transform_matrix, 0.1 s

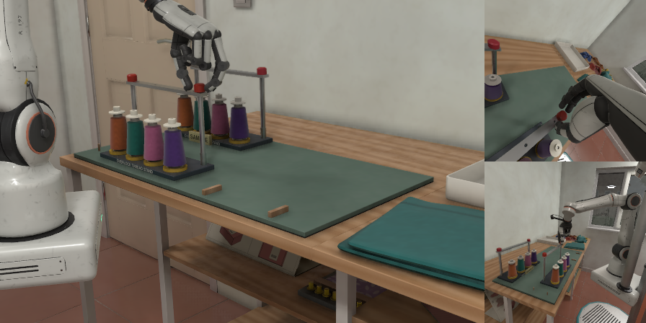R 422 323 224, -1 -1 -100, 89 -45 0, 34, tips 22 39 176, 34 94 178, 9 94 178, -14 57 92, -30 55 84. Base. Camera 281 -1173 466, 15 95 -28, 99 -16 -3
matrix: 0.455 0.891 -0.010 0.422 0.890 -0.455 -0.009 0.323 -0.013 -0.004 -1.000 0.224; gripper: 0.034; thumb: 0.022 0.039 0.176; index: 0.034 0.094 0.178; middle: 0.009 0.094 0.178; ring: -0.014 0.057 0.092; little: -0.030 0.055 0.084
base: 0.000 0.000 0.000

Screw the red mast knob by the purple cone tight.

matrix: 0.063 0.998 -0.003 0.422 0.998 -0.063 -0.001 0.323 -0.001 -0.002 -1.000 0.224; ring: -0.014 0.057 0.094; little: -0.030 0.056 0.085
